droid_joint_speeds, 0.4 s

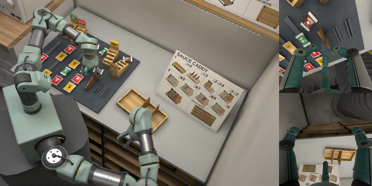R joints 92 47 -74 123 -127 131 120, 402 -206 238, 0 0 -100, 0 100 0, 142, tips 0 -82 147, 71 41 147, -71 41 147. L joints 91 69 -98 127 -126 101 -28, 374 326 116, 0 0 -100, 56 -83 0, 28, tips 0 22 147, 19 -11 147, -19 -11 147. Torso joints 342. Base. Camera 60 -706 1575, 29 46 -84, 90 -42 9

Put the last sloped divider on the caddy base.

[0.00, 0.00, 0.00, 0.00, 0.00, 0.00, 0.00, 0.00, 0.000, 0.000, 0.000, 0.000, 0.000, 0.000, 0.000, 0.000, 0.000, -0.14, -0.04, -0.04, -0.06, -0.06, -0.12, 0.05, 0.80, 0.000, 0.000, 0.000, 0.000, 0.000, 0.000, 0.000, 0.000, 0.000, 0.000, 0.000, 0.000, 0.000]
